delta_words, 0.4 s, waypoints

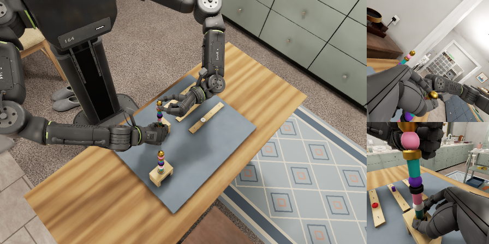R -27 810 436, 14 75 64, 98 -1 -20, 8, tips 24 22 104, 22 47 104, 5 38 52, -8 36 47, -18 35 43. L -25 668 447, -100 0 2, 2 0 100, 6, tips 14 -26 104, 13 -52 105, 6 -38 52, -9 -36 47, -18 -35 43. Base. Camera 892, 6 87 50, 100 -7 0

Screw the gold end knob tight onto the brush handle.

R down 9 away 2 tipaway 0 close 8t492523492i495484493m500500500r500500500l501499501 L right 1 down 1 tipaway 0 open 1t500501500i500499500m500500500r500500500l500500500
